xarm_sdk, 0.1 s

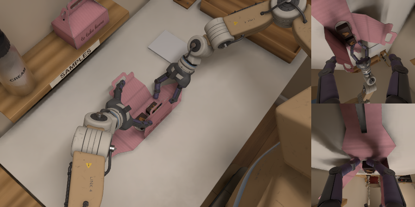R 491 -48 16, 13 66 -74, -98 19 -1, 14, tips 0 -15 146, 0 15 146. L 498 62 139, 16 -70 -69, 91 -18 39, 126, tips 0 74 146, 0 -74 147. Base. Camera 185 349 1003, 28 -34 -90, -75 -66 2
right.set_servo_cartesian([491.4, -48.2, 16.2, -179.5, 42.3, -100.7])
right.set_gripper_position(96)
right.move_thumb(0.0, -15.5, 145.9)
right.move_index(0.0, 15.3, 146.5)
left.set_servo_cartesian([497.7, 61.6, 138.6, 150.9, 37.6, 60.2])
left.set_gripper_position(850)
left.move_thumb(0.0, 73.6, 146.5)
left.move_index(0.0, -73.6, 146.5)
base.move(0.0, 0.0, 0.0)

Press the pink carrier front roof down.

right.set_servo_cartesian([489.1, -47.9, 10.7, -180.1, 42.0, -101.0])
right.set_gripper_position(148)
right.move_thumb(0.0, -16.9, 147.1)
right.move_index(0.0, 21.8, 148.5)
left.set_servo_cartesian([527.8, 66.9, 123.8, 160.1, 38.8, 72.4])
left.move_thumb(0.0, 74.1, 146.0)
left.move_index(0.0, -71.6, 147.5)
base.move(0.2, 0.1, 0.0)
